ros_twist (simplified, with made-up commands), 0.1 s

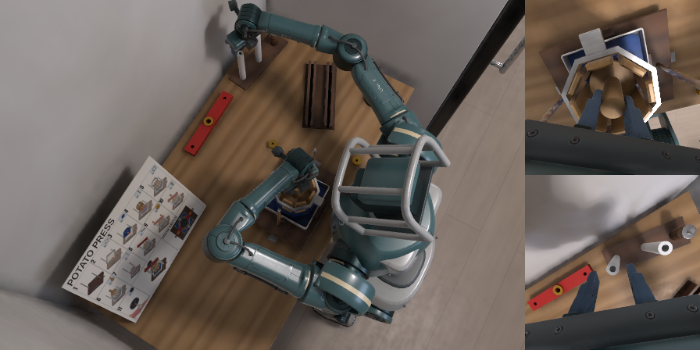R 661 -329 196, 25 -6 -97, -32 -95 -2, 42. L 285 -18 142, 0 0 -100, -51 -86 0, 31. Base. Camera 97 436 1607, 19 -28 -94, -87 -50 -3

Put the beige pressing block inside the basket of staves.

right_twist: {linear: {x: 0.000, y: 0.003, z: -0.027}, angular: {x: -0.06, y: 0.00, z: 0.00}}
right_gripper: {position: 0.042}
left_twist: {linear: {x: 0.000, y: 0.000, z: 0.000}, angular: {x: 0.00, y: 0.00, z: 0.00}}
left_gripper: {position: 0.025}
cmd_vel: {linear: {x: 0.000, y: 0.000}, angular: {z: 0.00}}
